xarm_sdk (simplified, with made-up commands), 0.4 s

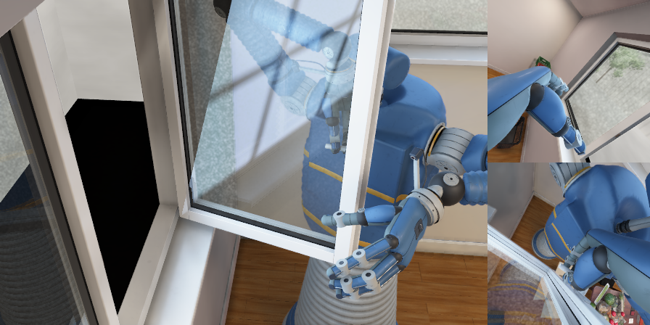R 260 7 1422, 44 34 -83, -82 -21 -53, 10, tips 26 61 196, 39 95 202, 6 97 201, -22 92 193. L 706 262 1505, 59 -75 -30, -80 -59 -7, 154, tips 26 17 196, 37 -167 198, 7 -168 200, -22 -169 194. Camera 1462 646 2359, -61 -52 -60, -63 77 -2
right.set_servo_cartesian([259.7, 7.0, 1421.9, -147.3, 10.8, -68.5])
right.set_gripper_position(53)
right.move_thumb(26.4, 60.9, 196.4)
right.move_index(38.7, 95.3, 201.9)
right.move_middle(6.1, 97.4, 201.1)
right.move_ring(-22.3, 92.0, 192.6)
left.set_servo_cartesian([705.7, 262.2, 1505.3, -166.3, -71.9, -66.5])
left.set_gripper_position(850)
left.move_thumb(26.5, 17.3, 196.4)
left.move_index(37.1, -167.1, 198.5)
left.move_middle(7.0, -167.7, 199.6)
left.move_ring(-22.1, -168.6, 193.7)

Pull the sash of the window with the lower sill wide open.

right.set_servo_cartesian([257.5, 5.6, 1421.8, -148.7, 10.2, -69.8])
right.set_gripper_position(0)
right.move_thumb(30.4, 83.3, 187.4)
right.move_index(36.5, 73.9, 194.1)
right.move_middle(7.1, 86.9, 196.4)
right.move_ring(-21.9, 88.6, 192.1)
left.set_servo_cartesian([706.3, 262.4, 1505.4, -166.3, -72.0, -66.4])
